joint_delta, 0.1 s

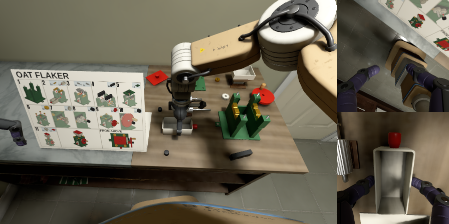R joints 98 -3 -127 76 -55 15 1, 416 -90 43, 1 0 -100, -99 16 -1, 58, tips 0 -38 146, 0 37 146. L joints 148 54 -127 137 -76 30 -76, 271 335 256, 0 0 -100, 47 -89 0, 45, tips 0 31 146, 0 -31 146. Torso joints 596. Base. Camera 90 -7 576, 59 -8 -80, -13 -99 0

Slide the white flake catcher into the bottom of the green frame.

R500500500500500499500504t500498500i500502500 L500500500500500500500501t500501500i500500500 B500500500
